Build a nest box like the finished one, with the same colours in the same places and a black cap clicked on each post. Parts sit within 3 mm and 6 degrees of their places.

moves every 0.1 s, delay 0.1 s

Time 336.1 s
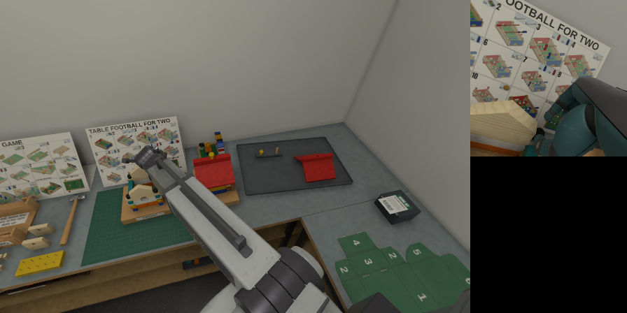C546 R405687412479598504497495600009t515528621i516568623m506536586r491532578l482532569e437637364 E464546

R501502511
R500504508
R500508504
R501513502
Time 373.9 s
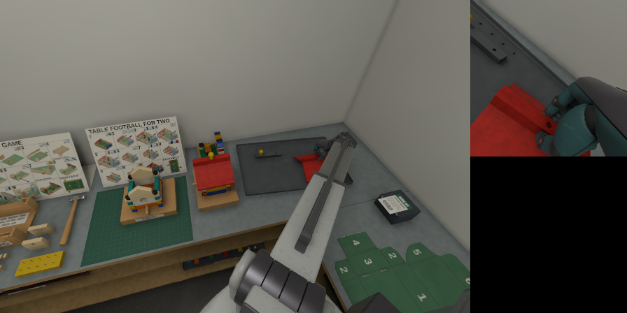C546 R604706447500600500482500598015t515533622i524562623m506562623r492530573l483531564e599651401 E464546

Rt503521491i498489497r500499496l501500496
Rt503519492i499491497m500491496r500499496
Rt502518493i499491498m500492497r500499496l500500498
R499498501i499492498r500500496l500500498
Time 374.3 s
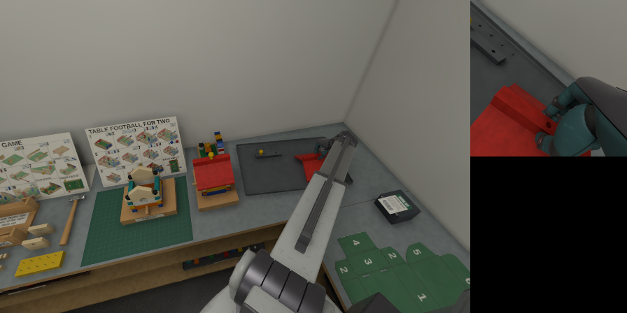C546 R604705447500600500482500598015t515532622i523562623m506562622r492528568l484530559e599650401 E464546

R499493501t502517494
R499485503m499492497l500501499
R498474507r499501498
R496463511
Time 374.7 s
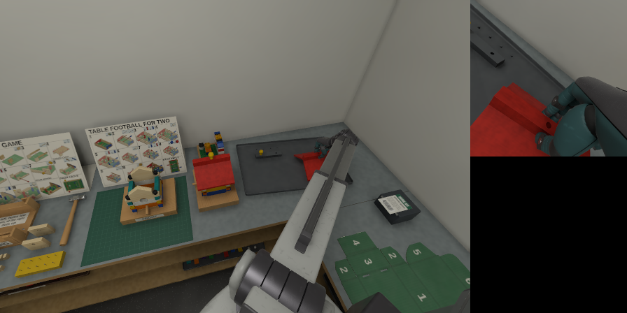C546 R604702448500600500482500598015t515532622i524562623m507562623r492528565l483530557e599647401 E464546

R492455513
R487450512
R481450508
R474452504500499500500
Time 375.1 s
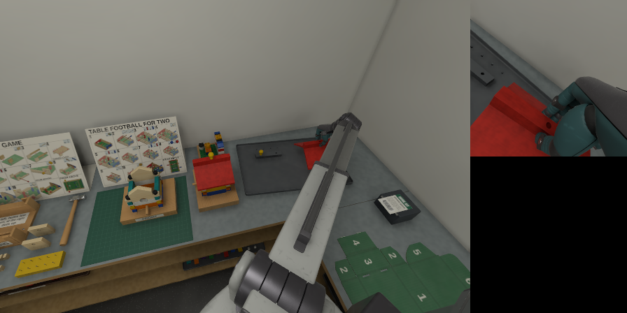C546 R601684453500600500482500598015t515532622i524562623m506562623r492529565l483531556e596631405 E464546

R468455499500496500500
R464459494500494500500
R460464490500492500500
R458468487500491500500
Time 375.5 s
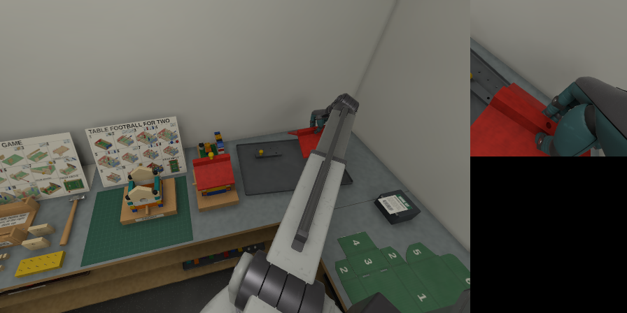C546 R588664453500600500477500597015t515532622i524562623m506562623r492529565l483531556e586614405 E464546

R456472485500490500500
R455475482499490500500
R454478480499490500500
R453481480499490500500
